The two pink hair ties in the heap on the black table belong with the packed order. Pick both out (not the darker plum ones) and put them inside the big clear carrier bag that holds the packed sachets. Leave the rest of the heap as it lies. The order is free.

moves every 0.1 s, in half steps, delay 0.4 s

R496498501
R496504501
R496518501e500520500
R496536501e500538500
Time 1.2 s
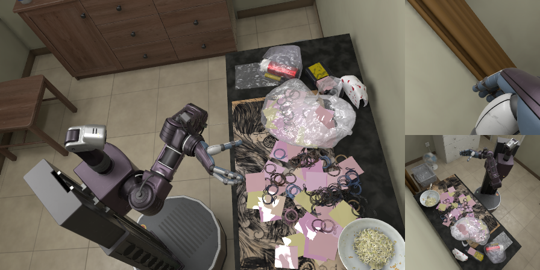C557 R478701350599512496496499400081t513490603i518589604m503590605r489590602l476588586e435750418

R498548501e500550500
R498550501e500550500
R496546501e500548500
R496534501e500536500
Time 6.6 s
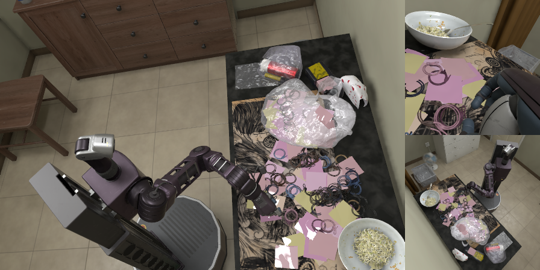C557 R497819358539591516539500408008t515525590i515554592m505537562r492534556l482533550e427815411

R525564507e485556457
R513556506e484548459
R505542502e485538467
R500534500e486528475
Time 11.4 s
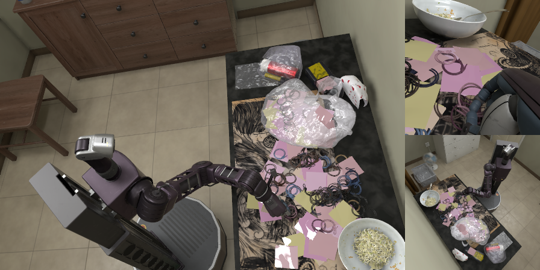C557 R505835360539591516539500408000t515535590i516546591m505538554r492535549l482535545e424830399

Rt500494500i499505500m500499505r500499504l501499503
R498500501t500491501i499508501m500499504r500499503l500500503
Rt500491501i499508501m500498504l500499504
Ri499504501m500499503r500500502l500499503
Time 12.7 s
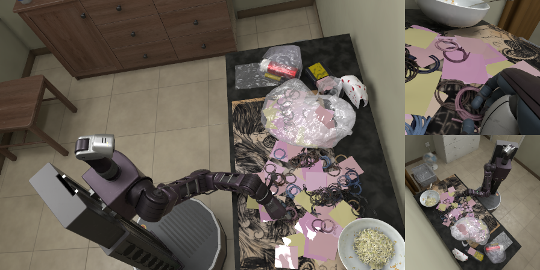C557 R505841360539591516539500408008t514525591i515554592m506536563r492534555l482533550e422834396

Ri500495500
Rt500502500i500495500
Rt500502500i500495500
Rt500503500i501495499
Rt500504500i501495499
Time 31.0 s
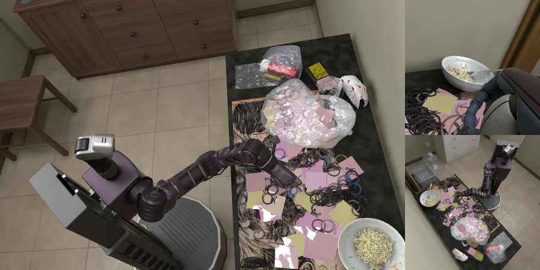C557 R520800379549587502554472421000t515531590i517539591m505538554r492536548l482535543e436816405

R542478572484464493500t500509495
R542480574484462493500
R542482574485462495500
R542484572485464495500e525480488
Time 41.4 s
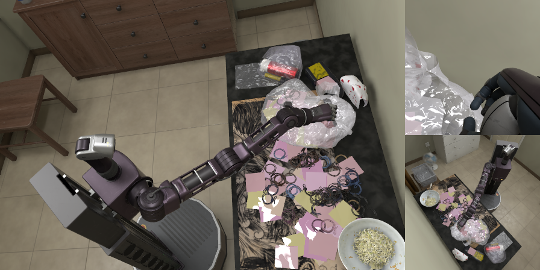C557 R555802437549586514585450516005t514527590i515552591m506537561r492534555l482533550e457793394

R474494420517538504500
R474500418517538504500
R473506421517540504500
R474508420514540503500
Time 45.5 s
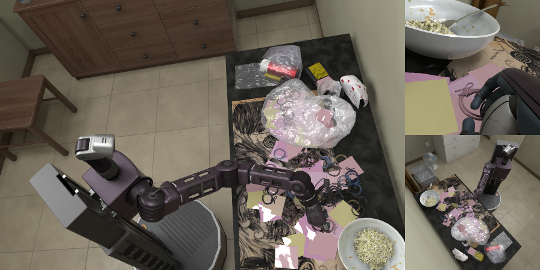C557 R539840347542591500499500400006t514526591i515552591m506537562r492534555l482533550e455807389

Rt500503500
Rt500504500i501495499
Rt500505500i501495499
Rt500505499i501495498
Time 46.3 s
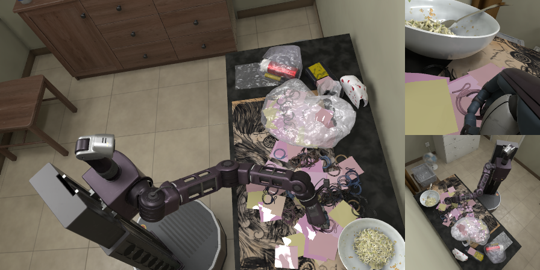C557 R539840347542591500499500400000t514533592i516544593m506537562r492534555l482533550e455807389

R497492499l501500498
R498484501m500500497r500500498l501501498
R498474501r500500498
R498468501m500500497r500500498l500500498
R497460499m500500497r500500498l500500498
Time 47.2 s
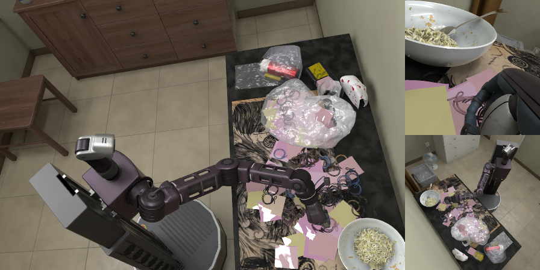C557 R540834347542591500499500400000t515534591i516543592m506537556r492534551l482533546e455804390

R498498501
Rr499501499l500501499
R499480507500498500500
R501448519497496499500
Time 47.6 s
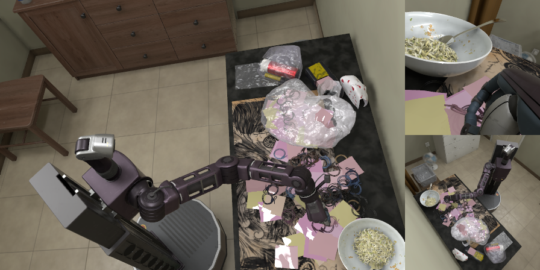C557 R540830347542591500500500400000t515534591i516543592m506537553r492535548l482534543e456802391

R502426532495486498500r500501499
R502424538488474498500
R504432543486466497500
R508438546483464496500
R507444551483464496500
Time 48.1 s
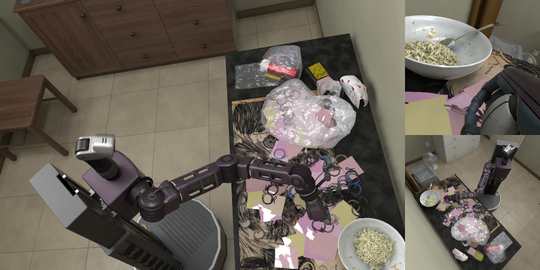C557 R540824349543590500502499400000t515534591i516543592m506538553r491536547l482535543e456798393

R506448553483462496500
R508452557483462496500
R509456561485464495500
R510458563484464493500e488502513
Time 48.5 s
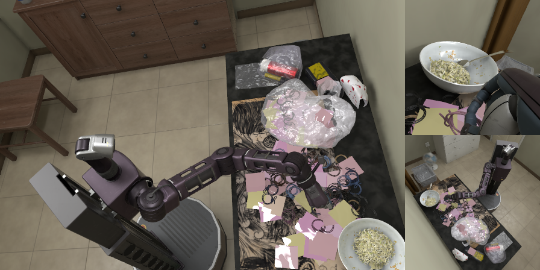C557 R542810360544590501527488404000t515534591i516543592m506538553r491536547l482535542e453795399

R509462565483462496500e490508508
R509466565483462496500e494516500
R510470567485462495500e499512498
R510472569485462495500e500514494
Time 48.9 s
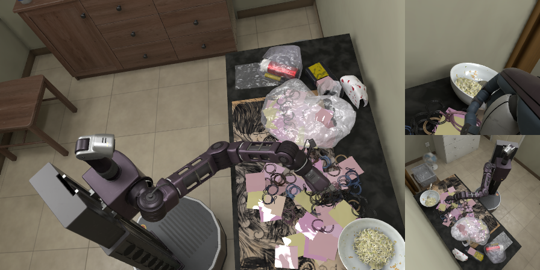C557 R543802370546589503547478414000t515534591i516543592m506538553r491536547l482535542e450794404

R510474569483462496500e504516488
R510476569483464496500e510516481
R509480572485464495500e513516478
R509480572485464495500e516512474
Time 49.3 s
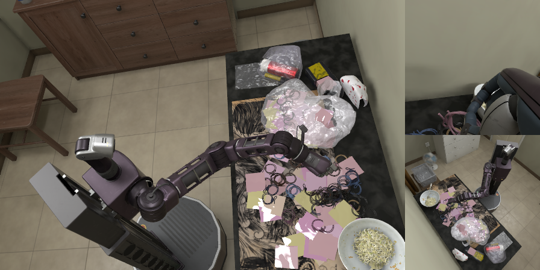C557 R546795384548588505566467433000t515534591i516543592m506538553r491536547l482535542e449796403

R509484572485462495500e519508473
R511486571485462495500e520502470
R512490573485462495500e519494477
R512494573485462495500e518488480
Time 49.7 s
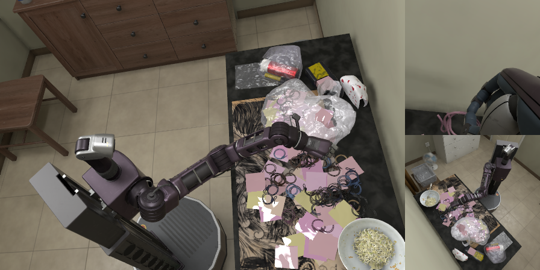C557 R548791398549587507579459455000t515534591i516543592m506538553r491536547l482535542e451799399

R512498573485462495500e516482487
R511504571485462495500e514478492
R511510571486462497500
R512524573488468496500
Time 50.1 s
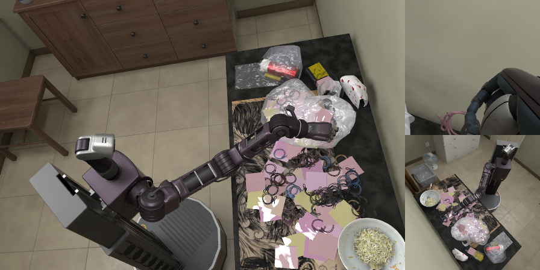C557 R550789413549587509586453482000t515534591i516543592m506538553r491536547l482535542e455798395

R513544575492478497500
R509570565497486497500
R506590547
R501590525
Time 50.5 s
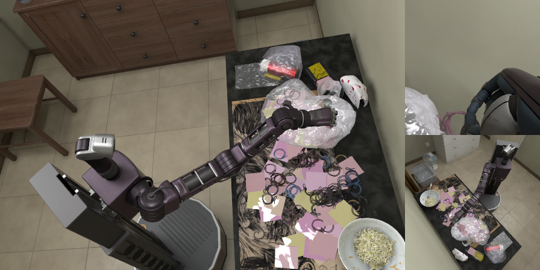C557 R553791427548587512586451510000t515534591i516543592m506538553r491536547l482535542e457793394

R498578512500500500500
R497554503t501508495i502493495m500500501r500500501l500500501
R498528501t500500498i500501498m500499504r500500503
R498510501t500491499i499511499m500498507r500498506l501498504
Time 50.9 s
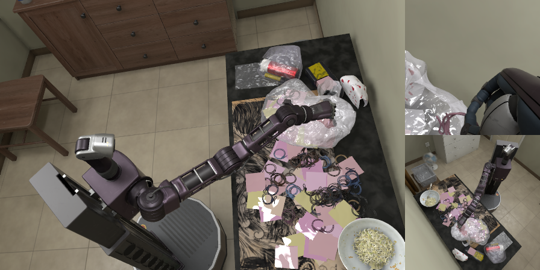C557 R555806439548587514585450519000t515534591i516543592m506538553r491536547l482535542e457793395

Rt499487500i498514500m499499508r500498507l501498506
Rt499487501i498514500
Rt500493500i499507500m500501503r500499503
Rt500497500
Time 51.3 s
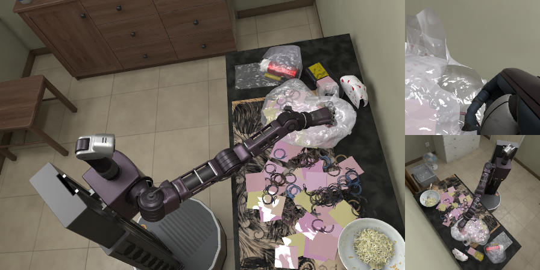C557 R555816439548587514585450519000t515533590i516545592m506537555r491536548l481535543e457794394

Rm500500501r500500501l500500501
hold
Rt500499500
hold
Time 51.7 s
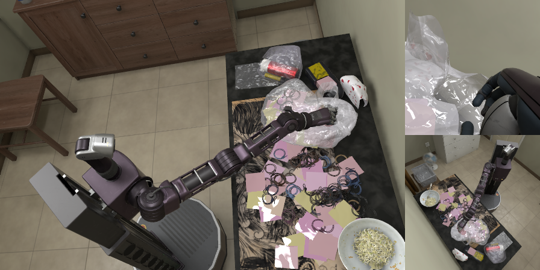C557 R555816440548587514585450519014t514521590i514558591m505537562r492534555l482533549e457794394

hold
hold
hold
hold
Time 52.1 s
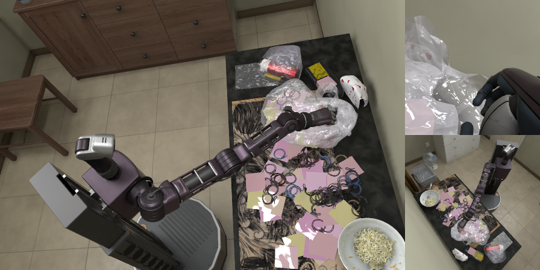C557 R555816440548587514585450519014t514521590i514558592m505537562r492534556l482533550e457794394

hold
hold
Ri500500501
hold
hold
hold
hold
Rt499499501
Ri500500499
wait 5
R495472498t500502499i500499500
R494444496t501505498i501495499m500500499r500500499l500500499
R491416493t501509497i501492498m500500497r500500497l500500498
R487406488502502499500m500500498r500500498l501500498
R477402479505508502500t501499507i499502507l501500499
R468408470507516506500t500480516i497522516m500500501r500500501l500500501
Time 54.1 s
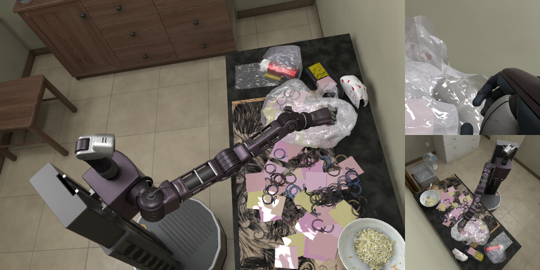C557 R555813439548587514585450519013t514521591i514558591m505537562r492534556l482533550e456794395

R458420459509522507500t500466515i496534513m500500502r500500502
R447434448511526506500t498467507i499531505m500500502
R437450439512526508500l500500501
R433466434512526508500t498490498
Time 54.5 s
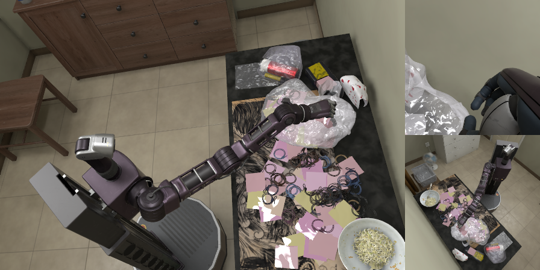C557 R552795436548587514586450514006t515527592i514554594m505536560r492534553l483533548e455792397

R441482439509522507500
R453492452509518505500
R471498471504512505500
hold
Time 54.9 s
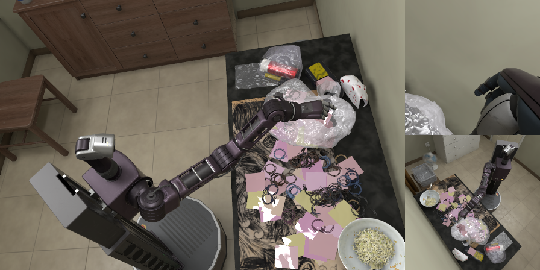C557 R542783425545588513589455496057t513492604i512588604m505536562r492534555l482533549e452797400

hold
hold
hold
hold
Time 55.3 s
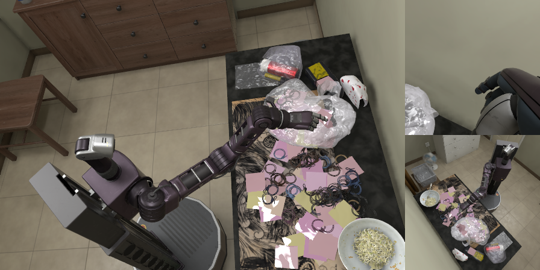C557 R534781417544589513590458484061t512489603i512588604m505536562r492534555l482533550e449801400

hold
hold
hold
hold
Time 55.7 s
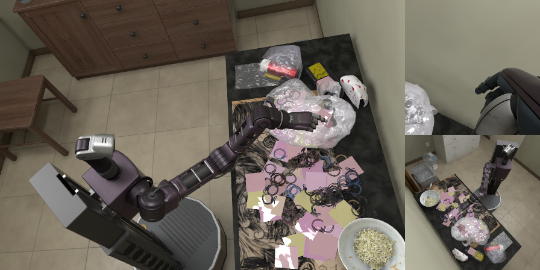C557 R534781417544589513590458484061t512489603i512588604m505536562r492534555l482533550e450801400

hold
hold
hold
hold
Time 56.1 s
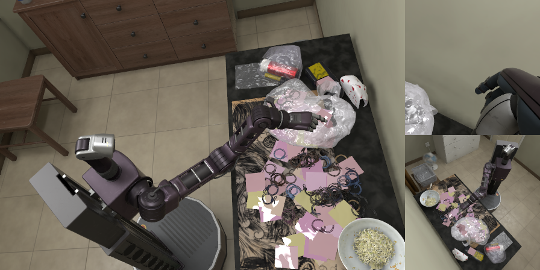C557 R534781417544589512590458484061t512489603i512588604m505536562r492534555l482533550e450801400

hold
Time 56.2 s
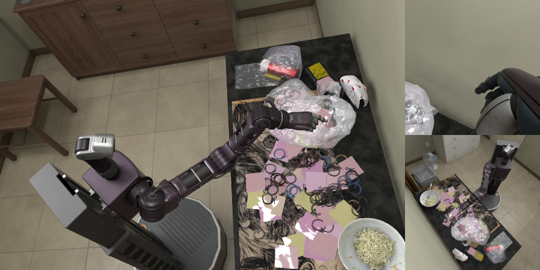C557 R534781417544589512590458484061t512489603i512588604m505536562r492534555l482533550e450801400

hold
hold
hold
hold
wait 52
done
